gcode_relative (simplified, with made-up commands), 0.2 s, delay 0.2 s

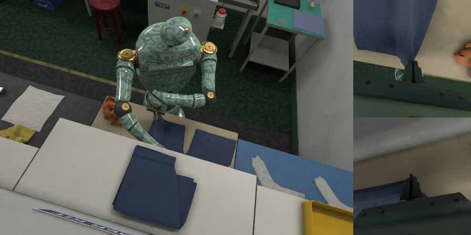R 758 -239 63, 66 -36 -65, -48 -88 0, 4. L 352 -126 107, -2 -1 -100, -48 -88 2, 3. Base. Camera 911 -245 1198, -42 20 -89, 24 97 10

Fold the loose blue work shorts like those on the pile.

T1 G91 G1 X0.7 Y4.7 Z5.3 A-0.4 B-0.8 C0.0 S2.1
T2 G91 G1 X8.2 Y16.4 Z18.7 A-0.7 B0.7 C0.0 S4.8
